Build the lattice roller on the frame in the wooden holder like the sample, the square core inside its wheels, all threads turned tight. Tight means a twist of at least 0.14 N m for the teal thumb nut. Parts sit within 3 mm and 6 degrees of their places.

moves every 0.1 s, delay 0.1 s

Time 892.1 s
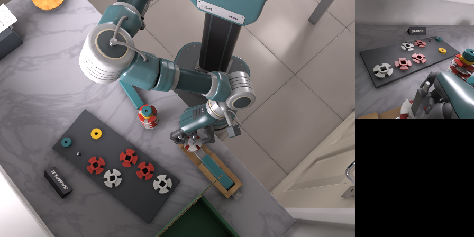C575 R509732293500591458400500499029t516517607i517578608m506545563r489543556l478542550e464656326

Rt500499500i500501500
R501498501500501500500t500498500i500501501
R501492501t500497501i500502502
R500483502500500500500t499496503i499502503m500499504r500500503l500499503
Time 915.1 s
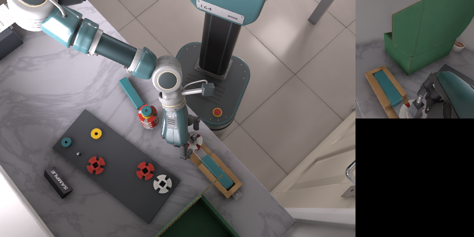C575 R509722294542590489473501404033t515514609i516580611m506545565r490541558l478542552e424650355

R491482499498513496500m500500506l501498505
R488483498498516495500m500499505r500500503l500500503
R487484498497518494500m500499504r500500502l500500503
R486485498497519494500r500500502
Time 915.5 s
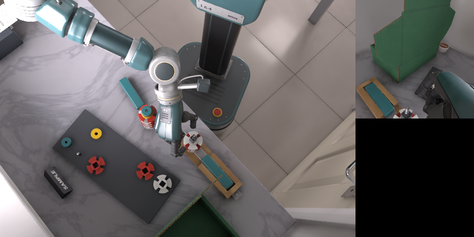C575 R505715293545587478455501411033t515514610i515580610m506544573r490540563l478540558e422649359

R486487498496519495500r500500502e497499504
R486488498496519495500e499498503
R484488497496519495500r500500501
R481488496496519496500
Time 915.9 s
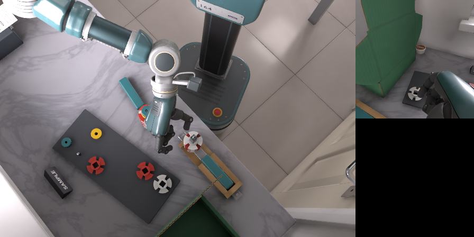C575 R499710292544582463435501424033t515514610i515580610m506544574r490540565l478539559e422649360

R476489496496519497500
R472490495496519498500
R466494494497520499500
R462498494499520500500
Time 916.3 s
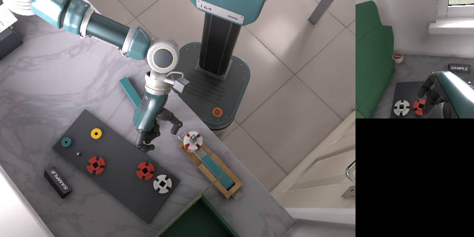C575 R487704289535576445415501447033t515514610i515580610m506544574r490540566l478539559e420649363

R464504495501520501500e500500501
R470507495502520501500
R477509495502520501500
R480511496502520501500
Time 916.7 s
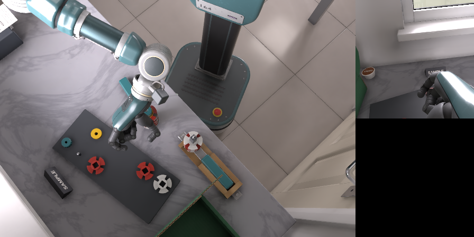C575 R471706286517577439404501474033t515514610i515580610m506544574r490540566l478539559e420650362

R482511497502520501500
R483511497502520501500
R484512497502520501500
R484512497503520501500
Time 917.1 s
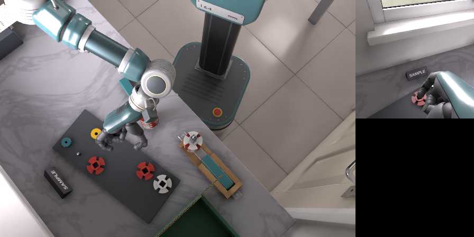C575 R463711285499579438400500502033t515514610i515580610m506544574r490540566l478539559e424653355

R485513497504520500500e511503485
R485513497504520499500e515495485
R486513497504520499500e513498486
R486513497505519499500e512500487
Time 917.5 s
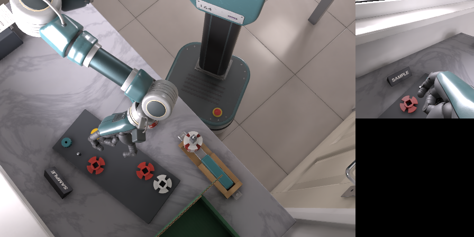C575 R455717283483582445405500531033t515514610i515580610m506544574r490540566l478539559e429653349

R485515496506519498500e513500487
R485515495505519497500e512504487
R485517495505519497500e508513488
R484520496506518497500
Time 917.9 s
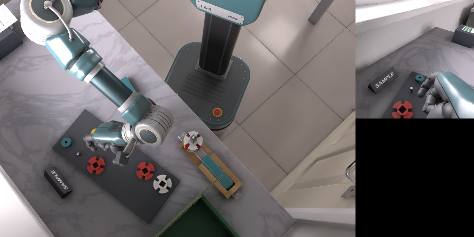C575 R449722282473586456415500552033t515514609i515580610m506544574r490540566l478539559e433653345

R485523495505516496500
R487523494504513497500
R491520495502508498500
R495516497501504499500
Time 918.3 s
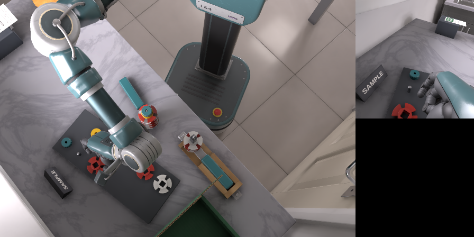C575 R442733280469590470431500572033t515514610i515580610m506544574r490540566l478539559e436662340

R498509499
hold
R501499500
hold
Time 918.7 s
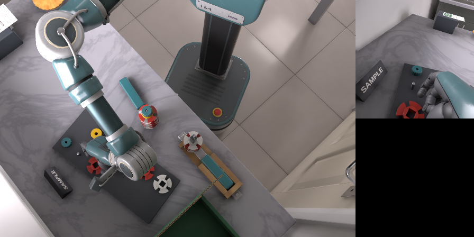C575 R440736279469591471432500573033t515514610i515580610m506544574r490540566l478539559e436664339

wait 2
R500503499
R498507498
R498509498
R499508499
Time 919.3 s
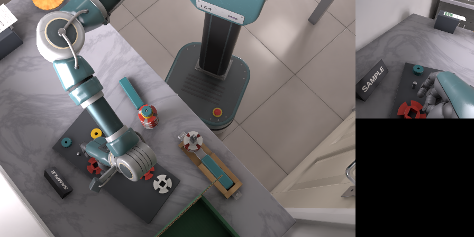C575 R440738279469591471432500573033t515514610i515580610m506544574r490540566l478539559e436665339

R501506500
R501504501
hold
hold
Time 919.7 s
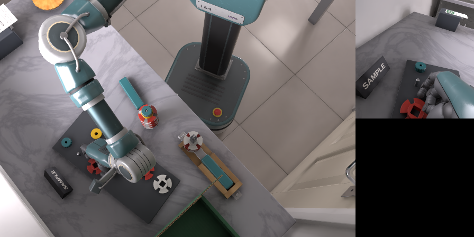C575 R439741278469591471432500573033t515514609i515580610m506544574r490540566l478539559e436667339

hold
R502500500t501504497i501495497
R502501500
Rt501505497
Rt500499500
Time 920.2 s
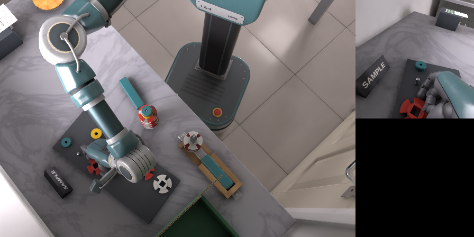C575 R439741278469591471432500573029t517517607i516577608m506544574r490540566l478539559e437667339

Rt499501500i500495499m500500499r500500499
R501498501t499504500i501493498m500500497r500500497l501500497
R501492501t500507499i501493498
R502484501499499501500m500500497r500500497
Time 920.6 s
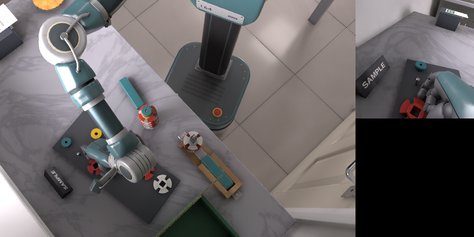C575 R439740278469591471432500573029t516516608i516576607m506544572r490540564l479539557e436666339

R504478501499496502500m500500497r500500497l501500498
R507477502498492502500m500500497l500500498
R511478503497487503500m500500497r500500497l500500498
R514479504496484503500m500500497l500500498
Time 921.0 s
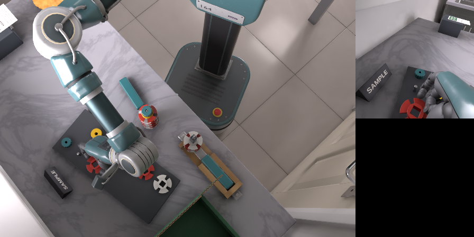C575 R442731279470589465424500565029t516516608i516576607m506544568r490540560l479539555e435660341

R516480504495483504500m500500497r500501497l500501498
R516481504494482503500
R518483504495482503500m500500497r500501498l500501498
R519483504495482502500
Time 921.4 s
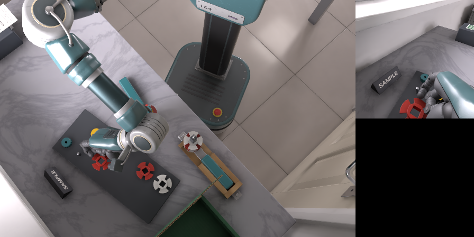C575 R448723280476584452410500544029t516516608i516576607m506544565r490541558l479540552e432653346

R522482504495481502500
R524480506496481501500m500501499r500501499l500501499
R528479508497481500500
R533478508498481500500
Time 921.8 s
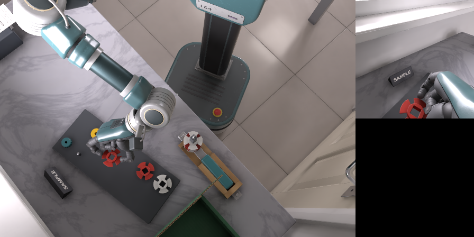C575 R458715282490581442402500518030t516516608i516576607m506545563r490541556l478541551e430648350

R537478510499481500500r499502499
R539480513500481500500e504483506
R539484515501481500500
R537488515501481500500
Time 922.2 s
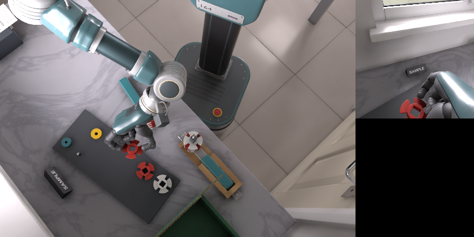C575 R472708285503581441400500494030t516516608i516576607m506545563r490543556l478542551e430642352

R533492515501481500500
R529495514502481500500
R527497513503481501500
R525498512503481501500
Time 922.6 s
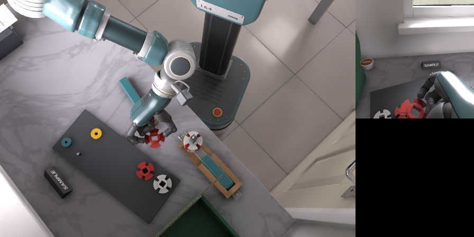C575 R487705292520583447407500464030t516516608i516576607m506545563r490543556l478542551e431638355

R523499512504481502500
R521500512505481502500
R520502511505482503500
R519503510505482504500
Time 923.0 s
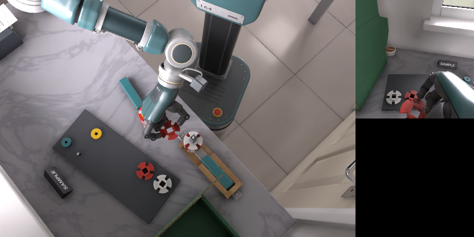C575 R495706297529586458418500443030t516516608i516576607m506545563r490543556l478542551e430638356

R517504508504484504500e500496503
R514504507504486503500
R511505506503490502500
R507504504502493502500
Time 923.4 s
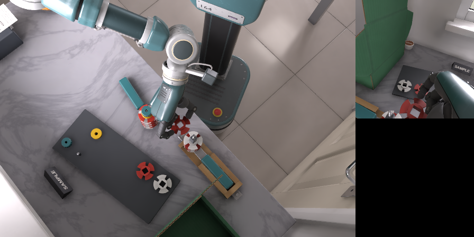C575 R502708300532590471433500426030t516516608i516576607m506545563r490543556l478542551e430637357

R504503503
R502501501
hold
hold
R507500494
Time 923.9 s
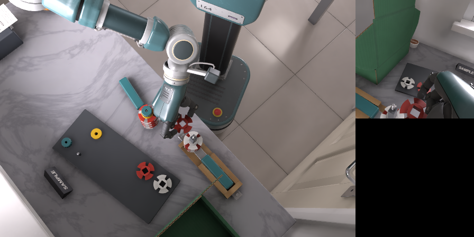C575 R502709301532591473435500424030t516516608i516576607m506545563r490543556l478542551e430637357

R513500488
R517500485501500500500
R516501486
R512502490
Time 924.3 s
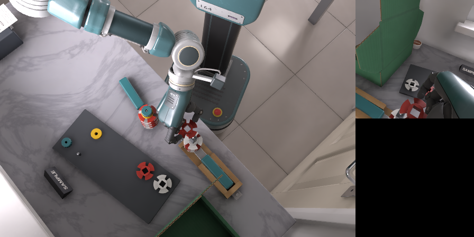C575 R507709296532591473435501424030t516516608i516576607m506545563r490543556l478542551e435637351

R508504494500499499500
R505508497
R503511499
R502512501
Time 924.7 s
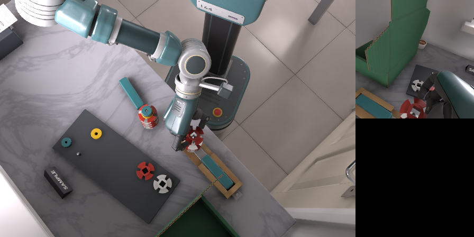C575 R509711294533591474436502424030t516516608i516576607m506545563r490543556l478542551e436639349

R501510501
R501506501
hold
hold
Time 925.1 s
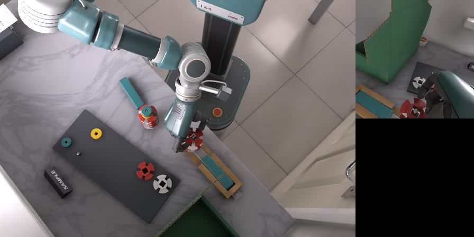C575 R510715294533591474436502424030t516516608i516576607m506545563r490543556l478542551e437641347

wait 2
R501500500
R501501501
R501502501
R501503501
R501503500
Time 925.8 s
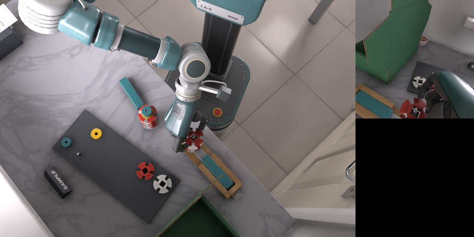C575 R509716294533591474436502424030t516516608i516576607m506545563r490543556l478542551e436642347

R501503500
R501503501t500507498i501494499e502499499
R501503501
hold
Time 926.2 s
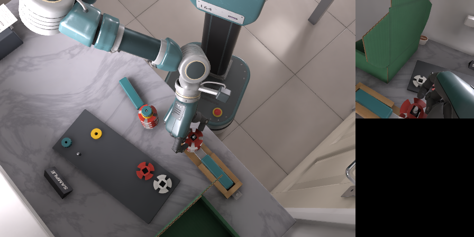C575 R509717294533591474436502424029t516516608i516577608m506545563r490543556l478542551e437642346

hold
hold
R502504501
R502510501
R501514501
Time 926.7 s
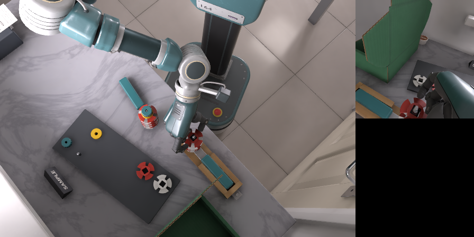C575 R509718294533591474436502424029t516516608i516577608m506545563r490543556l478542551e437642346

R501513500
R501510500
R502506501
hold
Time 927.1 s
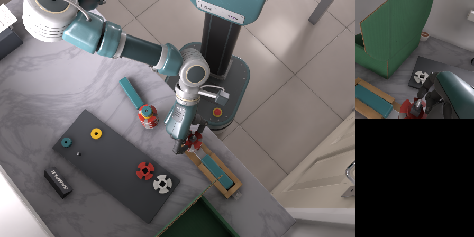C575 R509723293533591474436502424029t516516608i516577608m506545563r490543556l478542551e437646344

hold
R501500500
hold
Rt500505499i501494499
Rt500502500i500498500
R501499501500499500500t500499500i500501500
Ri500502500
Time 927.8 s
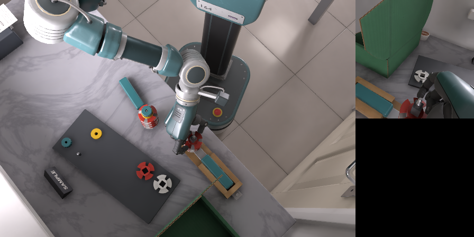C575 R509724294533591474436502424029t516516608i516577608m506545563r490543556l478542551e437646344

R501498501500501501500t500498501i500503501
R500492501t499497502i499503502m500499504r500498504l500499503
R500485500m500499506r500499504
R501480496500502499500m500500506r500498507l501498506
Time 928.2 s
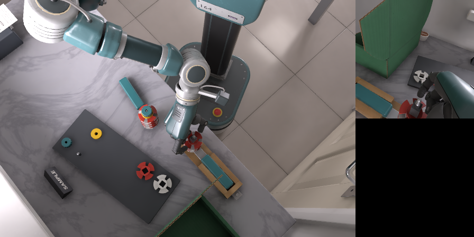C575 R509722294532591474435501424033t516514609i516580610m506544565r490542558l478541552e437644345

R502481490499504499500m500500506r500500504
R504486478498508499500m500500505r500500503l500500503
R503492469498511499500m500499504r500500502l500500502e516498488
R496498468499512499500r500500502e512501490
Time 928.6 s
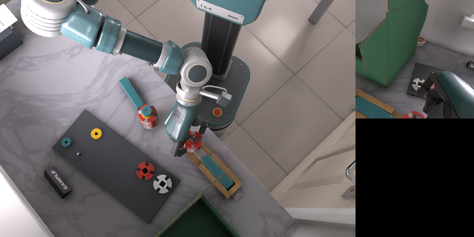C575 R509715289532590471431501428034t515513610i515581610m506544572r490541563l478540557e439642345

R486503474500511500500
R474512481500513501500m500500501r500500501l501500501
R465520484501515502500r500499501
R462526484501516502500
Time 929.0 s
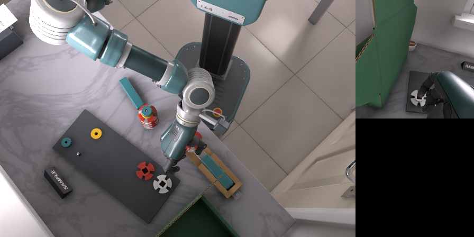C575 R502718277526590464418501443034t515513610i515581610m506543574r490541565l479539559e441645341

R465529483501516502500r500499501
R475531483500513501500
R486530485500508501500
R495525489500504501500
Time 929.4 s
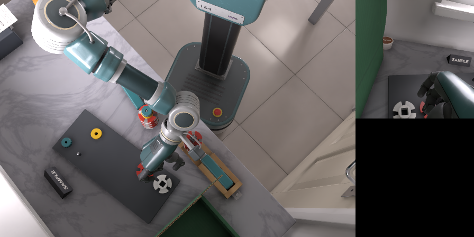C575 R488730269517591461408501461034t515513610i515581610m506543574r490540566l479539559e441654338

R500517493
R502509497
hold
hold
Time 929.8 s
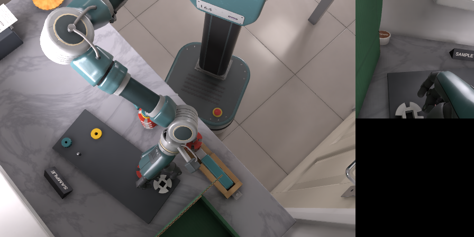C575 R487736266516591461407500463034t515513610i515581610m506543574r490540566l479539559e443657336

hold
R503503498
R504507497
R505510497
R504508498e501511497
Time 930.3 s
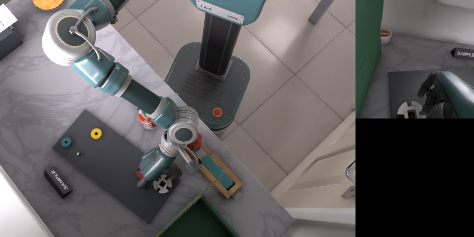C575 R488738266516591461407500463034t515513610i515581610m506543574r490540566l479539559e443658335

R503506499e498512499
R501504500e495513501
hold
hold
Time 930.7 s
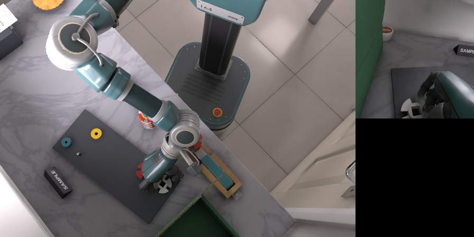C575 R488741265516591461407500463034t515513610i515581610m506543574r490540566l479539559e443663335

hold
R501501500t501503497i501497497
R501502500t501505497i501495497
Rt501505497i501495498
Rt500504499i500496500
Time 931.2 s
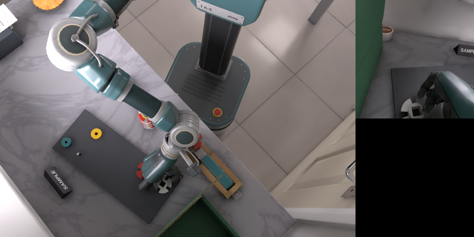C575 R488741265516591461407500463029t516516607i516577608m506543574r490540566l479539559e443663334

R501500501t500502499i500498499
R501499501t500504499i501495498m500500498r500500498l500500499
R501493501t500506499i501492498m500500497r500500497l500500497
R501484501499500500500i501492498m500500497
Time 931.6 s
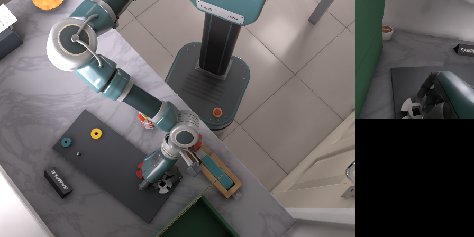C575 R488741265516591461407500463028t517517607i516578608m506543573r490540565l479539559e443663335

R503473506496500498500t500507499m500500497r500500497l501501497
R505466513493500497500m500500497r500500497
R508461522489500496500t500507498m500500497l501501498
R511460528486502495500m500500497r500500497l500500498
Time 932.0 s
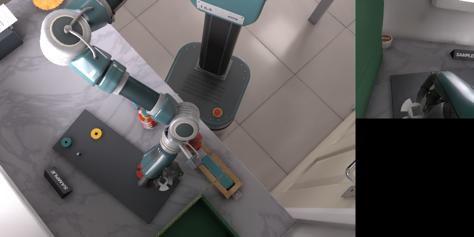C575 R489729268518587455407500463028t516517607i516578608m506543569r490540561l479540555e438657339

R514461531486505495500
R515463531489509496500m500500497r500501497l500500498
R516469530496510498500
R517477531503508501500m500500497r500501498l500501498
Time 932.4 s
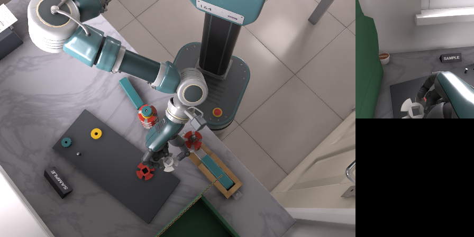C575 R495713280519576438404500471028t517517607i516578608m506543566r490540558l479541553e438651341

R522484534510506503500e524474492
R525489538514506503500e532469491
R526494537515505503500m500501499r500502499e532473492
R523499532514504503500e530477494
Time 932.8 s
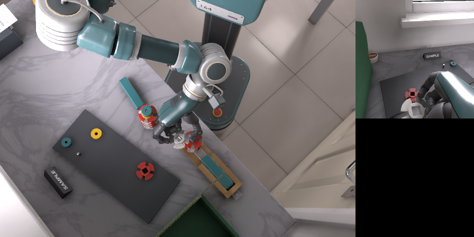C575 R501708293512583446402500479028t517517607i516578608m507543564r490541557l478541551e446642339

R516503522510503502500e523485496
R510504514506502501500
R505504507
R503501503502500500500
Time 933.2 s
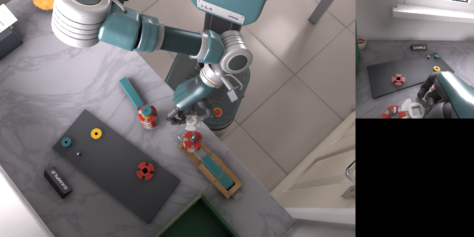C575 R508708304507590458401500484029t517517607i516578608m506544563r490543556l478541551e456636336

hold
hold
R502500492
R503501483
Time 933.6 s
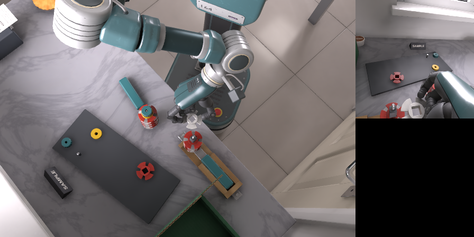C575 R508709304507591459401501484029t517517607i516578608m506544563r490543556l478541551e456636336

R503501479500499501500
R503501480
R503502485
R503504490499499500500
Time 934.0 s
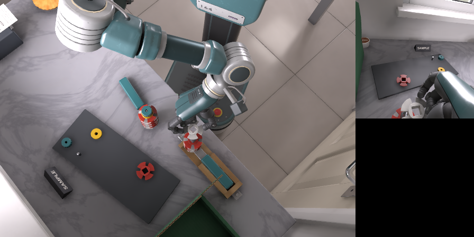C575 R509709296507591459402500483029t517517607i516578608m506544563r490543556l478541551e457638335

R502508496
R501512499
R501512501
R501510501
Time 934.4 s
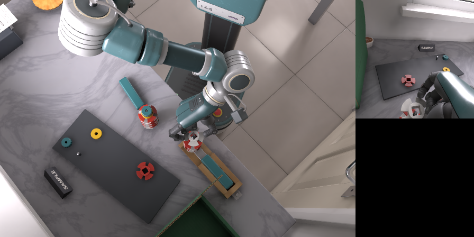C575 R509712293508591459402500482029t517517607i516578608m506544563r490543556l478541551e458640334

hold
R501502501t498506498m500501500
hold
hold
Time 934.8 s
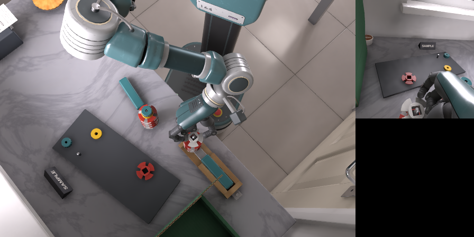C575 R509715293507591458402500482029t516517607i516578608m506545563r490543556l478541551e458641333

hold
R501500501
R501501502
R501502502
R502503501
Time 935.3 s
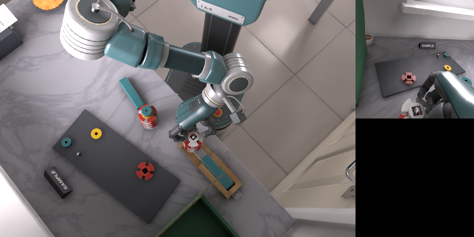C575 R509715294508591458402500482029t515517607i516578608m506545563r490543556l478541551e458641333

R502503500
R501504500
R500505501
R501505501500501500500
